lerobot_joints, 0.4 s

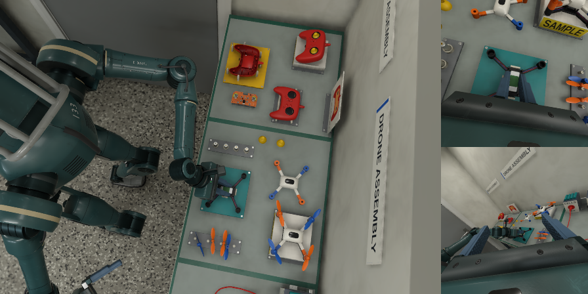R joints 2 39 51 129 -73 78 0, 365 -333 311, 73 68 -7, 62 -69 -37, 110. L joints 75 14 -91 95 -143 82 85, 540 -10 31, 63 0 -78, -1 -100 0, 19. Torso joints 319. Base. Camera 576 -263 1253, -6 31 -95, 98 18 -1
{"right_j1.pos": 2.3, "right_j2.pos": 39.0, "right_j3.pos": 51.3, "right_j4.pos": 129.1, "right_j5.pos": -73.2, "right_j6.pos": 77.7, "right_j7.pos": 0.4, "right_grip.pos": 100, "left_j1.pos": 75.4, "left_j2.pos": 13.9, "left_j3.pos": -91.3, "left_j4.pos": 94.7, "left_j5.pos": -143.4, "left_j6.pos": 81.6, "left_j7.pos": 84.9, "left_grip.pos": 17, "t1.pos": 318.9, "forward.pos": 0.0, "left.pos": 0.0, "turn_left.pos": 0.0}

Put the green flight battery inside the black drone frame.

{"right_j1.pos": 2.3, "right_j2.pos": 39.1, "right_j3.pos": 51.2, "right_j4.pos": 129.0, "right_j5.pos": -73.2, "right_j6.pos": 77.6, "right_j7.pos": 0.4, "right_grip.pos": 100, "left_j1.pos": 75.3, "left_j2.pos": 14.0, "left_j3.pos": -91.3, "left_j4.pos": 94.5, "left_j5.pos": -143.0, "left_j6.pos": 81.3, "left_j7.pos": 84.8, "left_grip.pos": 31, "t1.pos": 318.6, "forward.pos": 0.0, "left.pos": 0.2, "turn_left.pos": 0.0}
